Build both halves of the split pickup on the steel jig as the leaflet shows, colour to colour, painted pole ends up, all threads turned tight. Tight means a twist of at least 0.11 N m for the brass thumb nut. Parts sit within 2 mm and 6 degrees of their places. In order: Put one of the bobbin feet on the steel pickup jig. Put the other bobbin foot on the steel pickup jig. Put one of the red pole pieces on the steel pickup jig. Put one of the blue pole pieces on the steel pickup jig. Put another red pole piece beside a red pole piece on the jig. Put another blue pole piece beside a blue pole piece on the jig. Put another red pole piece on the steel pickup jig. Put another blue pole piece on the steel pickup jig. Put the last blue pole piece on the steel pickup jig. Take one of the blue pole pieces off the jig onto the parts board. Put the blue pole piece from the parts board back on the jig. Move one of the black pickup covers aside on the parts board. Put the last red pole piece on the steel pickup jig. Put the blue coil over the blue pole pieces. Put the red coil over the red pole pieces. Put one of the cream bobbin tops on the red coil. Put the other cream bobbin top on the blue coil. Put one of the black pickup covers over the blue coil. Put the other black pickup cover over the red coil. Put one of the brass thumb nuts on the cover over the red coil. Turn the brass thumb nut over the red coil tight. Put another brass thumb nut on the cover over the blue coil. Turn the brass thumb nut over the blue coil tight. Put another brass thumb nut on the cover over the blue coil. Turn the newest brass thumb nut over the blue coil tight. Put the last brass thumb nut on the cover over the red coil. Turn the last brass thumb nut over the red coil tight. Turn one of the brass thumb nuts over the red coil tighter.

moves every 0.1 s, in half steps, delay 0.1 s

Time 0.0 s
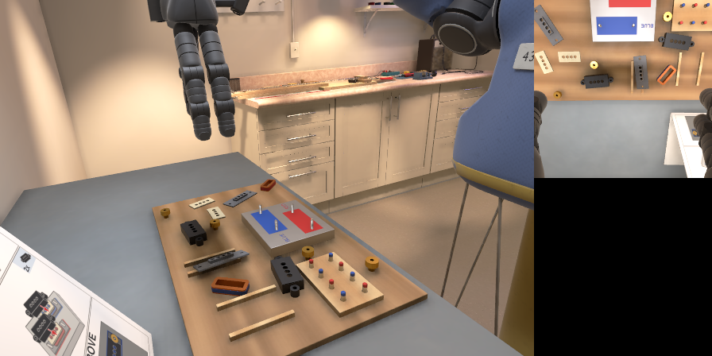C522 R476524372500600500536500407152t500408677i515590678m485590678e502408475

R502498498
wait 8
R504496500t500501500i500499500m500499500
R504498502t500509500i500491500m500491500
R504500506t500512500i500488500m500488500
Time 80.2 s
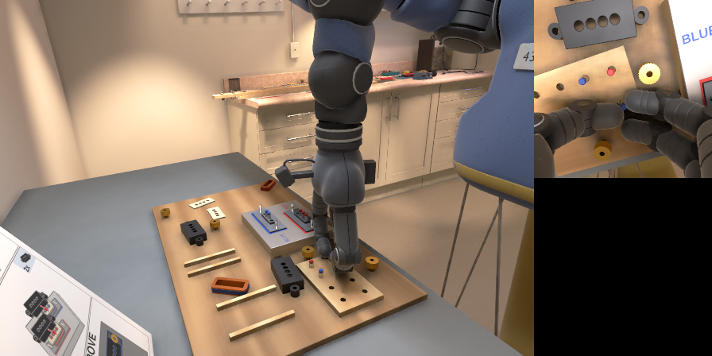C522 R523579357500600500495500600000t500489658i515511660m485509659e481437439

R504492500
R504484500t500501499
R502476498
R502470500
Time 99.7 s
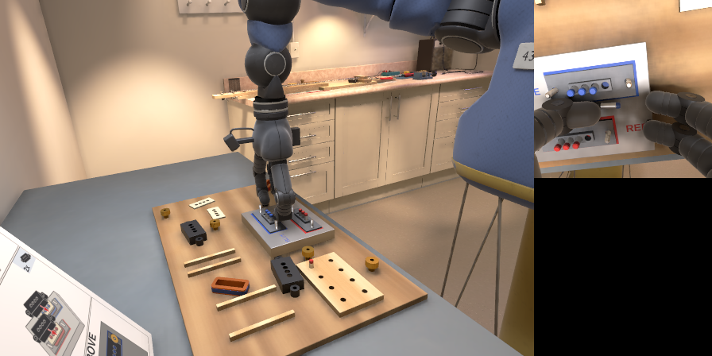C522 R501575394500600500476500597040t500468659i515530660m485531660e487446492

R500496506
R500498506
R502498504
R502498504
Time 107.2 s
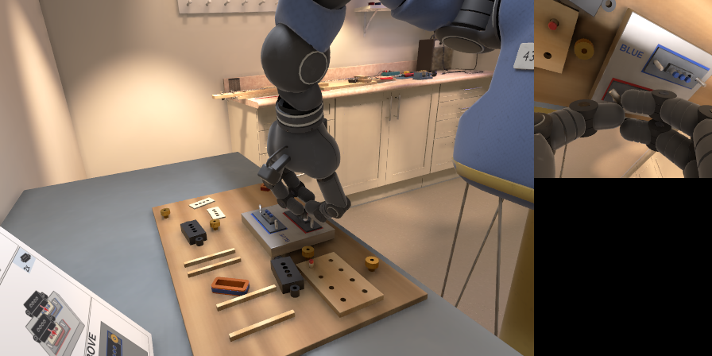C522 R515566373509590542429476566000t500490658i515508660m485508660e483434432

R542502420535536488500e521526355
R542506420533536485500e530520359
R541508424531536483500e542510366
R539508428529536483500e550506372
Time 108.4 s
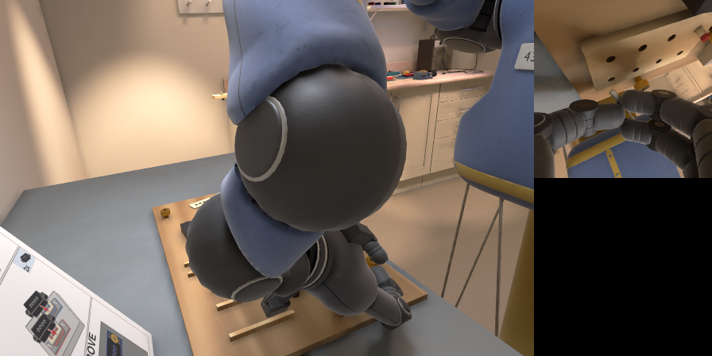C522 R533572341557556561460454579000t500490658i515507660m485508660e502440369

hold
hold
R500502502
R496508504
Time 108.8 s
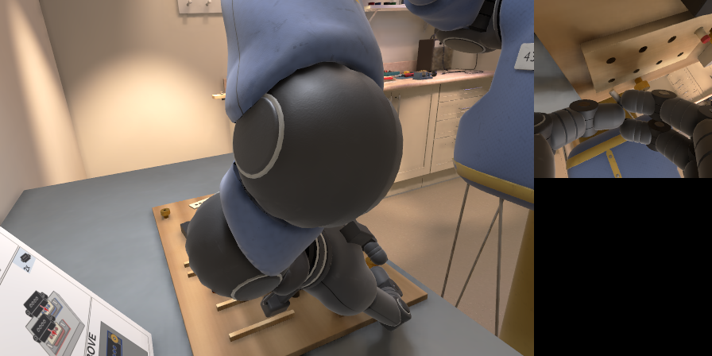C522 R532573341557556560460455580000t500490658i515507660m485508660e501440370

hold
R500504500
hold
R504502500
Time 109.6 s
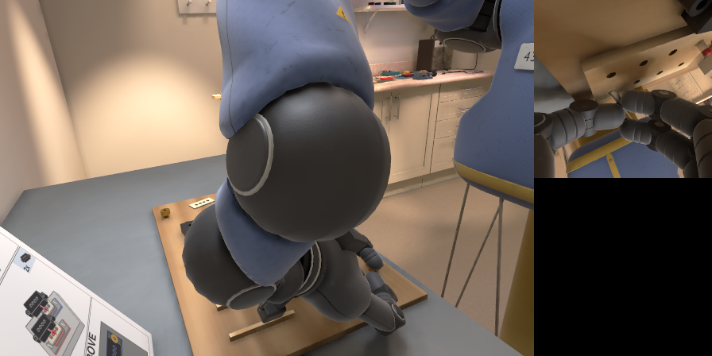C522 R531575342557556560460455580000t500490658i515507660m485508660e501442370

hold
R502500498
hold
R502498496
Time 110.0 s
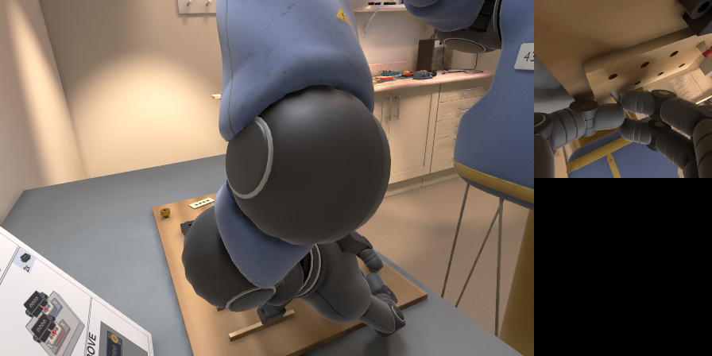C522 R531575342557556560460455580000t500490658i515507660m485508660e501442370

hold
R502498498
R500498498
R500498496
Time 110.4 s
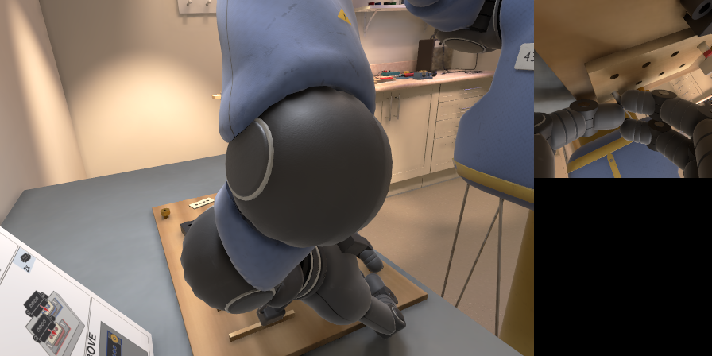C522 R531575341557556560460455580000t500490658i515507660m485508660e501442369

hold
R502498496
R500498496
R500498496
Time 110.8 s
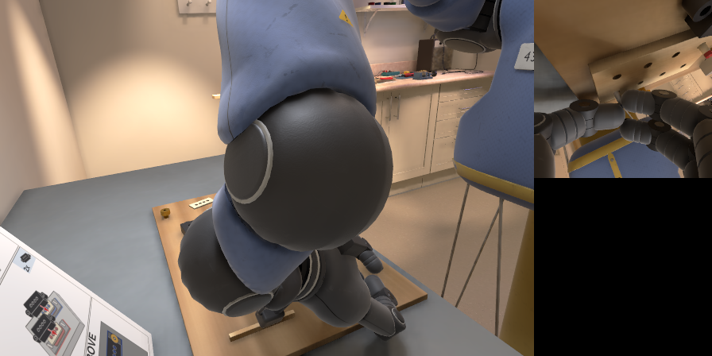C522 R531575341557556560460455580000t500490658i515508660m485508660e502442368

hold
R500500498
R500500496
hold
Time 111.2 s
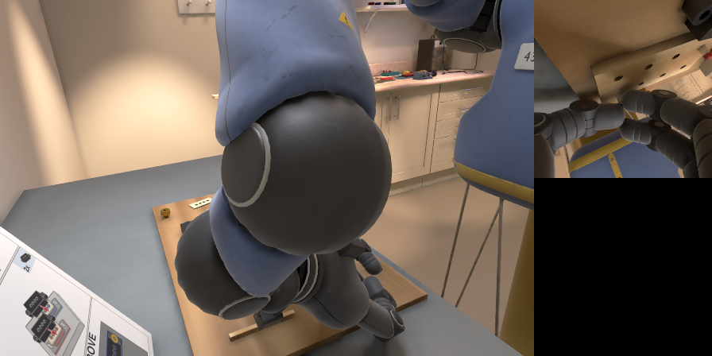C522 R530575340557556560460455580000t500490658i515508660m485508660e502442368

hold
hold
Rt500500501i500499500
Rt500501500i500499500
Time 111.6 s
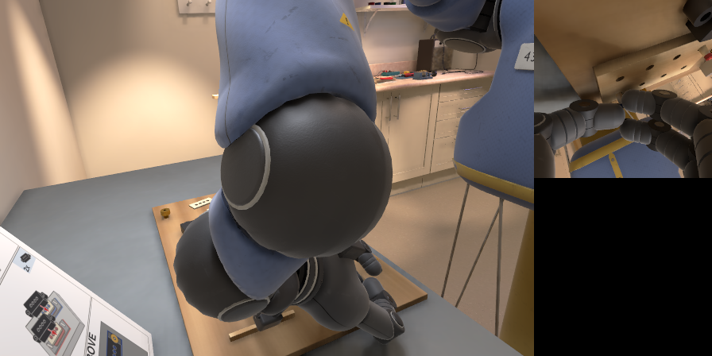C522 R530575340557556560460455580000t500490658i515508660m485508660e502442367

Rt500498500i500502500m500502500
Rt500497500i500503500m500503500
Rt500495500i500505500m500505500
Ri500505500m500505500
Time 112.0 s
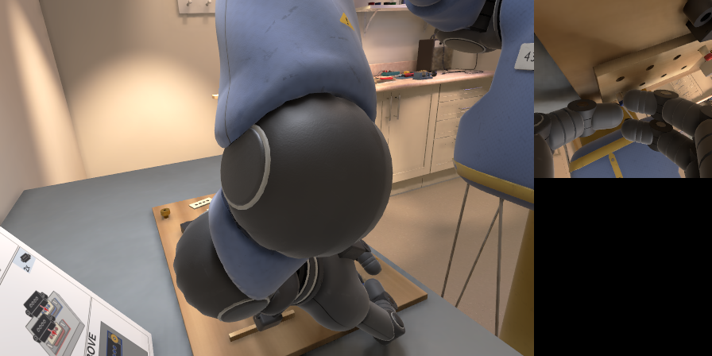C522 R530575340557556560460455580000t500488659i515510660m485510660e502442367

hold
Rt500499500
R504494500t500499500
R504488500
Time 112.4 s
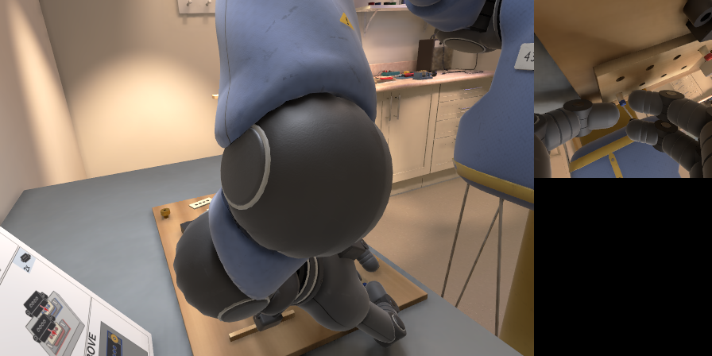C522 R530575340557556560460455580007t500485659i515514660m485514660e502442367

R502482500
R502476500
R504476500496496504500
R504484500490488510500
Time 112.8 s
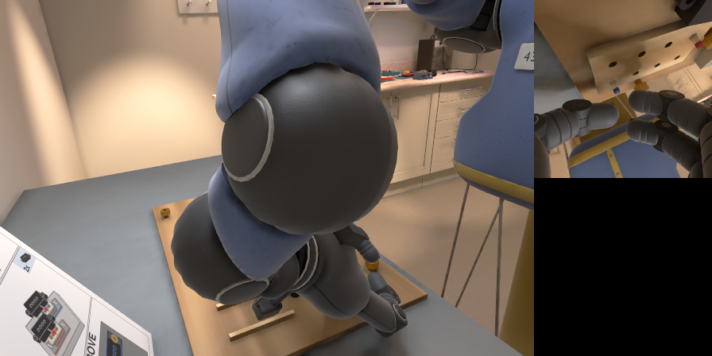C522 R530571340556557560460455580008t500484659i515514660m485514660e503439368

R504490502479478519500
R506492502467468525500
R506492504457460528500
R506492504449456528500
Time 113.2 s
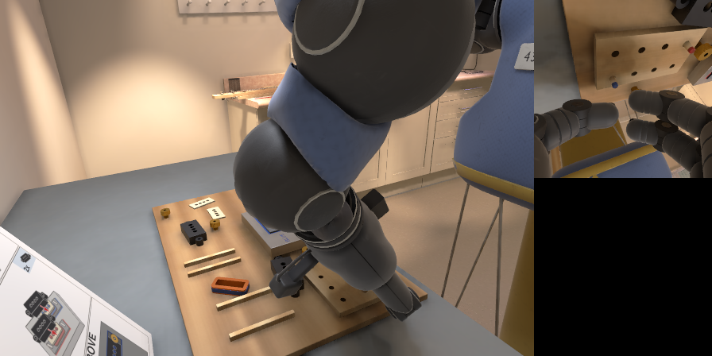C522 R530570340535575556450464579008t500484659i515514660m485514660e503430376

R506494504443456525500
R504496506441456519500
R504500506445458514500
R502502506454466508500
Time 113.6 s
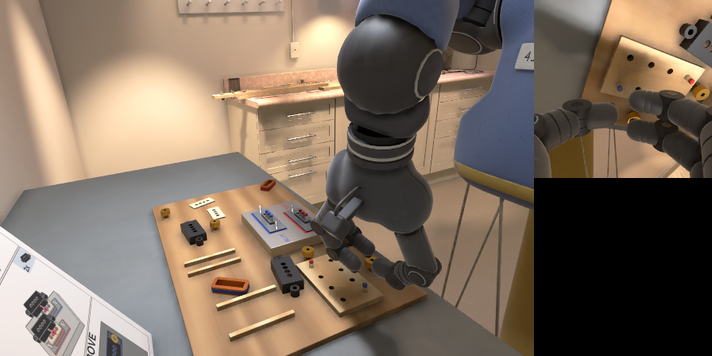C522 R530570341506596526429485569008t500484659i515514660m485514660e501417396

R502506504462474504500
R502508502472480503500
R502510502484488501500
R502508500492496500500
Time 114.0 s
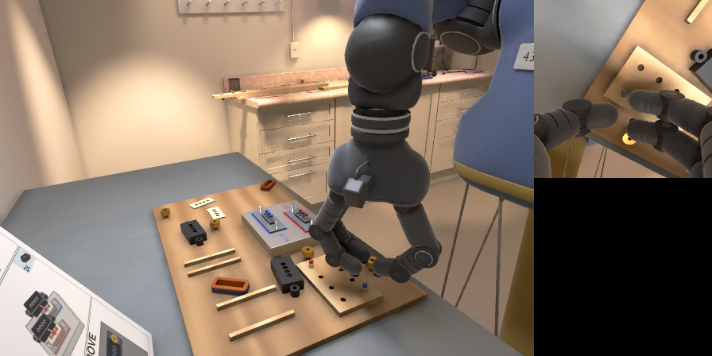C522 R530572341500600502417499556008t500484659i515514660m485514660e496416414

R502506500
R502502500500500500500
hold
hold
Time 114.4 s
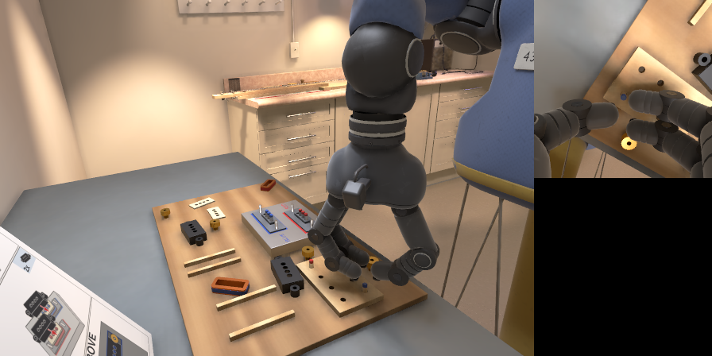C522 R530573341500600500417500555008t500484659i515514660m485514660e494418417

R502506500
R500514500
R500512498
R502508498e498504496
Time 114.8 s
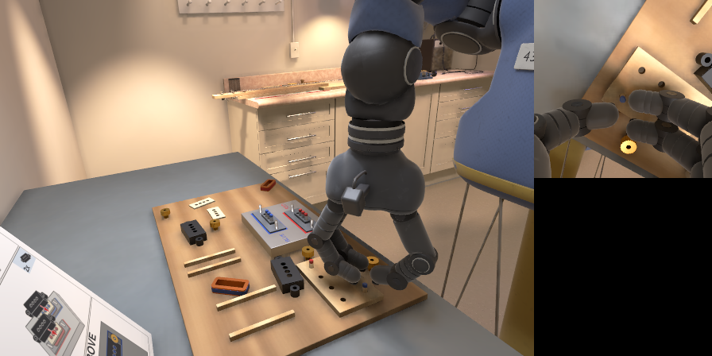C522 R530576341500600500417500556008t500484659i515514660m485514660e493419416

R504508498
R502510498
R502510500
R502506500
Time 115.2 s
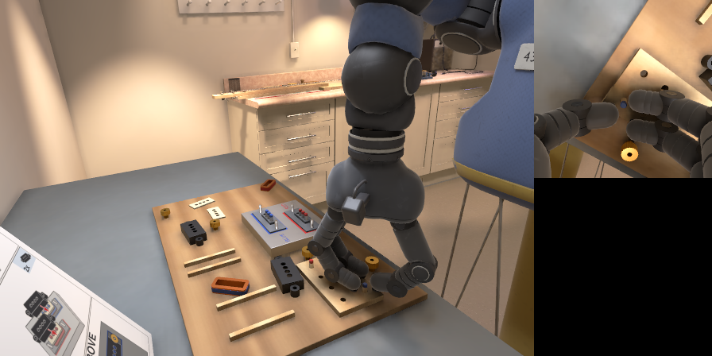C522 R530578341500600500417500555008t500484659i515514660m485514660e493420415

hold
hold
Rt500505500i500495500m500496500
hold
Rt500505500i500495500m500496500
